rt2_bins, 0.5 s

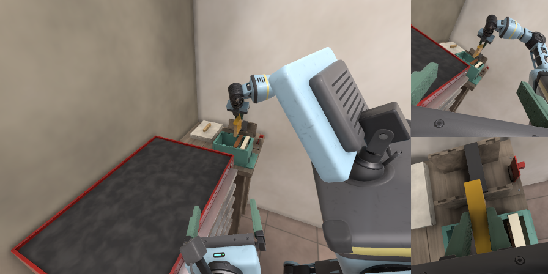R 493 -561 1042, -5 -53 -85, -100 9 0, 21. L 402 171 1183, 22 -97 -7, -93 -23 28, 110. Base. Camera 352 419 1523, 28 -80 -53, -95 -33 -2

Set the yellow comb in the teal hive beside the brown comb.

0 145 164 125 128 128 128 255 128 128 128 128 128 128 0 128 128 128
